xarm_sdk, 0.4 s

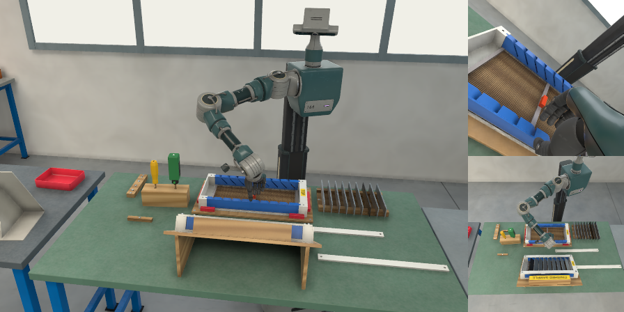R 336 -355 87, -3 4 -100, -92 38 5, 27, tips 15 26 124, 20 68 126, 4 68 126, -12 69 122, -28 72 110. Base. Camera 1666 -759 926, -87 22 -43, 24 97 0
arm.set_servo_cartesian([336.4, -354.5, 86.9, 177.4, 1.3, -112.3])
arm.set_gripper_position(241)
arm.move_thumb(14.7, 25.6, 124.1)
arm.move_index(20.5, 67.7, 125.8)
arm.move_middle(3.8, 68.0, 125.6)
arm.move_ring(-12.4, 68.8, 121.7)
arm.move_little(-28.0, 71.9, 109.5)
base.move(0.0, 0.0, 0.0)

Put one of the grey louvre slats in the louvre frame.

arm.set_servo_cartesian([337.0, -354.4, 106.0, 177.3, 1.2, -112.3])
arm.set_gripper_position(244)
arm.move_thumb(14.8, 25.5, 124.2)
arm.move_index(20.5, 67.6, 125.8)
arm.move_middle(4.1, 68.3, 125.0)
arm.move_ring(-12.5, 68.1, 121.7)
arm.move_little(-28.0, 70.5, 109.5)
base.move(0.0, 0.2, 0.0)
